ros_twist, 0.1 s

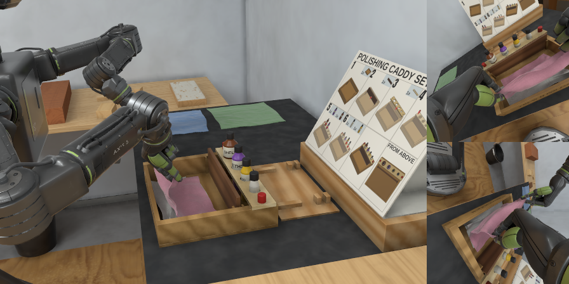R 412 -228 133, 50 2 -87, -35 92 -18, 0, tips 10 41 124, 20 46 124, 6 45 63, -10 43 56, -22 42 51. L 378 -23 146, 2 -14 -99, -100 -3 -2, 0, tips 15 -37 126, 16 -52 126, 6 -45 63, -10 -43 56, -22 -42 51. Base. Camera 332 -1124 591, 18 91 -39, 98 -21 -5

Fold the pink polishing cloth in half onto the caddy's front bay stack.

right_twist: {linear: {x: -0.026, y: -0.003, z: -0.026}, angular: {x: 0.00, y: 0.00, z: 0.00}}
right_gripper: {position: 0.001}
right_thumb: {thumb_x: 0.000, thumb_y: 0.000, thumb_z: 0.000}
right_index: {index_x: 0.000, index_y: 0.000, index_z: 0.000}
right_middle: {middle_x: 0.000, middle_y: 0.000, middle_z: 0.000}
right_ring: {ring_x: 0.000, ring_y: 0.000, ring_z: 0.000}
right_little: {little_x: 0.000, little_y: 0.000, little_z: 0.000}
left_twist: {linear: {x: -0.029, y: -0.001, z: -0.027}, angular: {x: 0.01, y: 0.02, z: 0.00}}
left_gripper: {position: 0.000}
left_thumb: {thumb_x: 0.000, thumb_y: 0.000, thumb_z: 0.000}
left_index: {index_x: 0.000, index_y: 0.000, index_z: 0.000}
left_middle: {middle_x: 0.000, middle_y: 0.000, middle_z: 0.000}
left_ring: {ring_x: 0.000, ring_y: 0.000, ring_z: 0.000}
left_little: {little_x: 0.000, little_y: 0.000, little_z: 0.000}
cmd_vel: {linear: {x: 0.000, y: 0.000}, angular: {z: 0.00}}
